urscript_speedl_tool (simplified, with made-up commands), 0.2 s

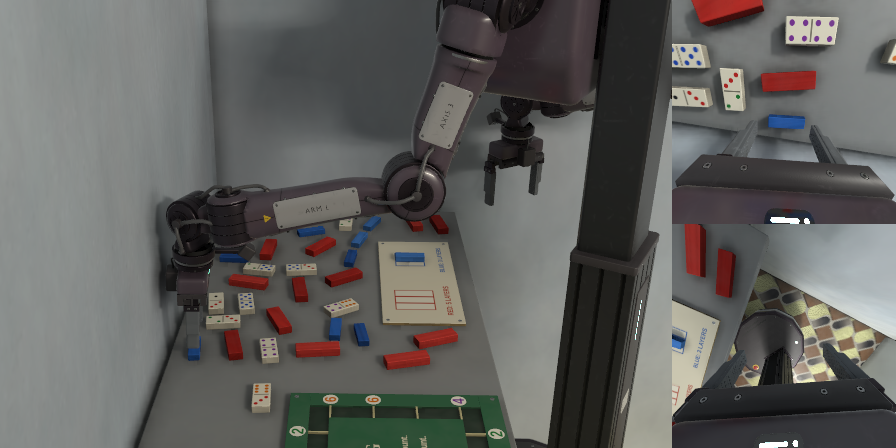R 377 707 1723, 0 100 0, 87 0 49, 110. L -238 768 1273, -5 100 0, 8 0 -100, 75. Base. Camera 813, 0 41 91, 100 0 0

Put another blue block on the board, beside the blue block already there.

right: speedl(in_tool([0.000, 0.000, 0.000, 0.00, 0.00, 0.00]), a=5)
right: rq_move(0)
left: speedl(in_tool([-0.011, 0.010, 0.002, -0.03, -0.01, -0.05]), a=5)
left: rq_move(82)
set_base([0.000, 0.000, 0.00])
